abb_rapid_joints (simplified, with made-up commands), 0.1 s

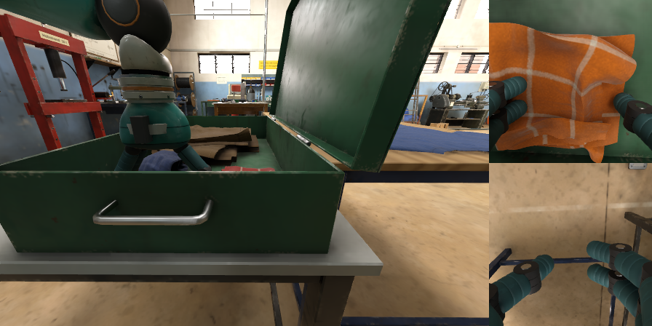R joints 93 140 -98 136 94 -56 -75, 241 -480 39, 1 0 -100, 0 100 0, 29, tips 0 -23 145, 12 22 147, -12 23 146. L joints 115 62 -92 121 -92 73 -6, 428 120 22, 1 0 -100, 0 -100 0, 77, tips 0 47 145, 12 -46 147, -12 -47 147. Torso joints 369. Base. Head 0 20. Camera 186 0 172, 94 0 -34, 0 -100 0
T_ROB_R: MoveAbsJ [93.2,139.9,-98.5,136.1,94.4,-55.8,-75.4], v10, fine, tool0;
T_ROB_R: g_MoveTo 28.8;
T_ROB_R: Set_thumb [0.0,-23.5,145.3];
T_ROB_R: Set_index [11.5,22.3,146.8];
T_ROB_R: Set_middle [-11.5,22.5,146.4];
T_ROB_L: MoveAbsJ [114.8,61.7,-91.9,120.7,-91.6,72.6,-5.9], v10, fine, tool0;
T_ROB_L: g_MoveTo 76.8;
T_ROB_L: Set_thumb [0.0,47.3,145.4];
T_ROB_L: Set_index [11.5,-46.0,146.6];
T_ROB_L: Set_middle [-11.5,-47.2,146.7];
Set_torso [369.3];
Set_base [0.0,0.0,0.0];
Set_head [-0.1,20.0];

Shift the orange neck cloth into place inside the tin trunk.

T_ROB_R: g_MoveTo 28.6;
T_ROB_R: Set_thumb [0.0,-22.9,145.6];
T_ROB_R: Set_index [11.5,22.5,146.9];
T_ROB_R: Set_middle [-11.5,22.2,146.5];
T_ROB_L: MoveAbsJ [114.6,62.1,-91.7,121.0,-91.6,72.0,-6.1], v20, fine, tool0;
T_ROB_L: g_MoveTo 73.7;
T_ROB_L: Set_thumb [0.0,47.4,145.3];
T_ROB_L: Set_index [11.5,-43.0,146.8];
T_ROB_L: Set_middle [-11.5,-43.0,146.7];
Set_base [-0.1,0.1,0.0];
Set_head [-0.2,20.1];
